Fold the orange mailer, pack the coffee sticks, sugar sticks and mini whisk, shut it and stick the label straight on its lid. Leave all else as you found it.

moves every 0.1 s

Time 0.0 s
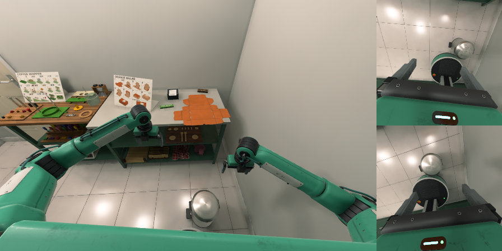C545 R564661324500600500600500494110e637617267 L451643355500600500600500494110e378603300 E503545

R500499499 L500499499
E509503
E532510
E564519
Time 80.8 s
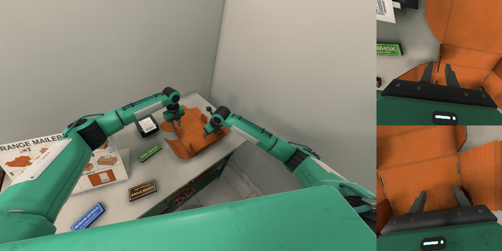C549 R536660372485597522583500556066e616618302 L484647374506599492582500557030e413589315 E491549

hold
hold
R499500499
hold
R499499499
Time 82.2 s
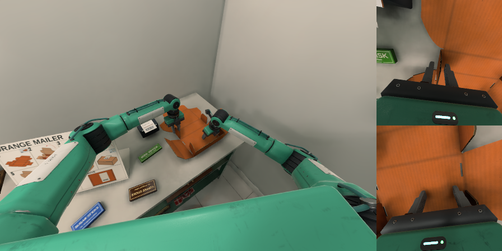C549 R535666374484596522582500558066e614620301 L484659375506599491582500557024e416593315 E491549

Re498500502 L499502500500500500497
L500500501500500500496
hold
L499499500500500500497
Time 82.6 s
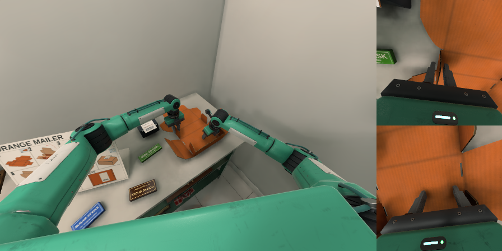C549 R535666374484596522582500558066e615619302 L484659376506599491582500557017e416593315 E491549

hold
L499499500500500500497
L500499499
L500499499500500500497
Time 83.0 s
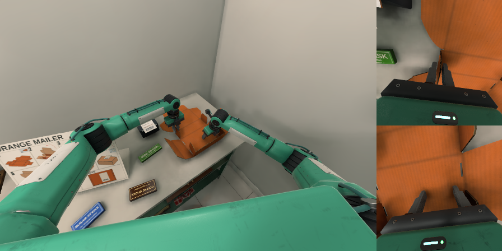C549 R535666374484596522582500558066e615619302 L484659376506599491582500557011e416593315 E491549

hold
L499499500500500500497
hold
L500500500500500500497
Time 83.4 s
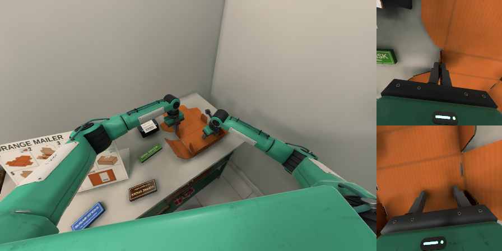C549 R535666374484596522582500558066e615619302 L483659376506599491582500557003e416593315 E491549

hold
hold
L500500499
L502497497502500500500
L504495495504500502506
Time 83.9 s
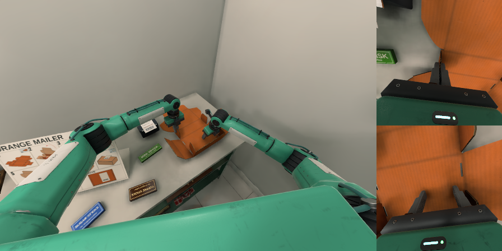C549 R535666374484596522582500558066e615619302 L483659375505600493582500557002e415593314 E491549

L506492491505500503500
L509490487505500503500
L512490485506500504506
L513491483507501504500
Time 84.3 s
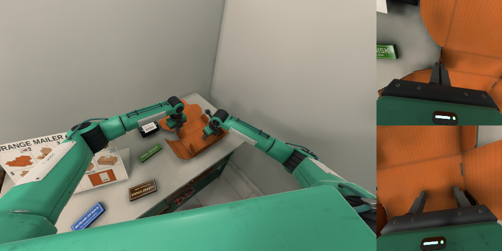C549 R535666374484596521581500558066e615619302 L486656371497600503581501558003e414592314 E491549

L515494482507501504500
L516497481507501504500e504497502
L516500481507502504500
L516504481507502504500
